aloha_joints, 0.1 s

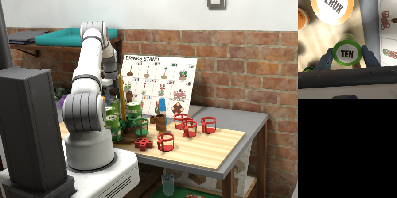R joints -32 59 62 0 59 129, 650 374 98, 0 -1 -100, 99 -11 0, 63. Torso joints 538. Camera -749 -794 714, 78 54 -32, 54 -84 -8
[-0.566, 1.034, 1.079, -0.006, 1.032, 2.247, 0.57, 0.538]

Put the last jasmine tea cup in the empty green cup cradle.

[-0.566, 1.021, 1.080, -0.006, 1.045, 2.246, 0.55, 0.538]
